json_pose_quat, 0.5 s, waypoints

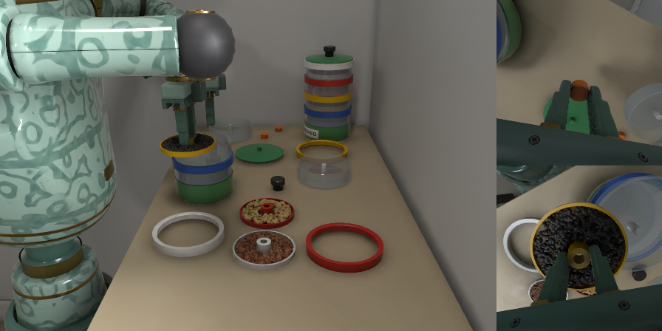R 300 80 989, 1 -1 -100, 26 97 0, 26. L 328 339 942, 0 0 -100, -13 99 0, 22. Base. Camera 432 -853 1324, -1 92 -40, 100 -1 -4
{"right": {"position": [0.300, 0.080, 0.989], "rotation": [0.004, 0.130, 0.991, -0.003], "gripper": 0.026}, "left": {"position": [0.328, 0.339, 0.942], "rotation": [0.001, -0.063, 0.998, 0.001], "gripper": 0.022}, "base": [0.000, 0.000, 0.000]}

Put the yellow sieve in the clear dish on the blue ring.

{"right": {"position": [0.319, 0.147, 0.986], "rotation": [0.005, 0.134, 0.991, -0.004], "gripper": 0.022}, "left": {"gripper": 0.000}, "base": [0.000, 0.000, -0.001]}
